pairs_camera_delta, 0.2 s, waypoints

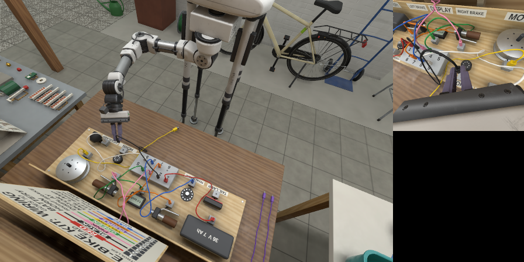R -359 31 817, 2 98 19, -99 5 -15, 11. Base. Camera 1658, 9 -56 -83

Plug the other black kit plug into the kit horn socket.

position x=-2 y=+26 z=+36 rotation rx=-2.0 ry=+0.8 rz=+0.4 grip=-11 | base forward=+0 left=+0 turn_left=+0.0
